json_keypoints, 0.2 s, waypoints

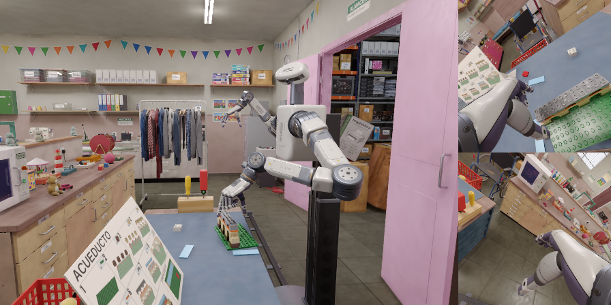R 339 -477 451, 0 0 -100, 100 0 0, 96, tips 15 -12 123, 21 106 124, 4 106 125, -13 107 122, -28 104 102. L 407 354 144, 0 0 -100, -97 -23 0, 64, tips 15 7 124, 15 -100 125, 6 -43 75, -10 -40 66, -21 -39 59. Base. Camera 491 1399 522, -7 -99 -13, -100 7 0
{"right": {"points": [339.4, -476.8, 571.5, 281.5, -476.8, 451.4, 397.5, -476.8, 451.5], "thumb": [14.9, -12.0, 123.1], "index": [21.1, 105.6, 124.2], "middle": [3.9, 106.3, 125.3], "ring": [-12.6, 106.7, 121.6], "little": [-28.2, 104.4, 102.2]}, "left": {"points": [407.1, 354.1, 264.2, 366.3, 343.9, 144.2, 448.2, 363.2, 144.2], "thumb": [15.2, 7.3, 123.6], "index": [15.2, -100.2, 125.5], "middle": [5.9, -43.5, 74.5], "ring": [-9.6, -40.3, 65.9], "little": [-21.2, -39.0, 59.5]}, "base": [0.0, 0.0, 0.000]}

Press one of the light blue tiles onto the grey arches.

{"right": {"points": [339.3, -476.9, 571.2, 281.4, -476.9, 451.2, 397.4, -476.9, 451.3]}, "left": {"points": [403.0, 360.9, 258.8, 372.1, 349.8, 139.0, 433.5, 370.3, 138.7], "thumb": [15.1, -8.6, 117.5], "index": [15.1, -90.3, 125.4], "middle": [6.2, -43.3, 74.4], "ring": [-9.7, -40.5, 65.6], "little": [-20.9, -39.1, 59.1]}, "base": [0.0, 0.1, 0.000]}
